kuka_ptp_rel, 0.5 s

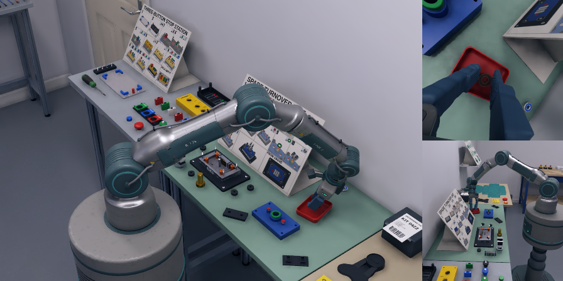R joints 39 59 74 25 62 20, 570 -319 901, 7 42 -91, 95 24 18, 25. Torso joints 260. Base. Camera -745 -1081 2218, 59 56 -58, 68 -74 -2

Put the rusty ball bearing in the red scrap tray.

PTP_REL {A1 0.02, A2 1.45, A3 -0.24, A4 0.29, A5 -1.10, A6 -0.61}
GRIP(0.5)
